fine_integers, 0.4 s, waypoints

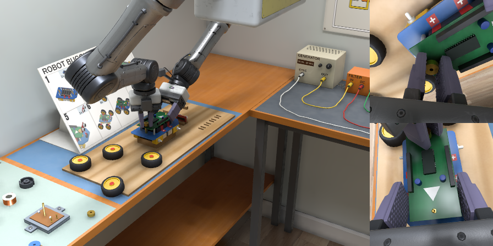R 340 -51 941, -1 82 -57, 100 1 0, 63. L 340 40 946, 0 0 -100, -70 -71 0, 16. Base. Camera -602 1200 1672, 51 -74 -44, -83 -56 -1
34048,-5145,94088,-16353,-16453,-8537,6314,33955,3961,94633,-29031,11924,43,1640,0,0,0

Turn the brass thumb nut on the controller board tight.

34068,-5150,94083,-16372,-16455,-8532,4757,34026,4021,94743,-29041,11899,39,2840,4,-1,5
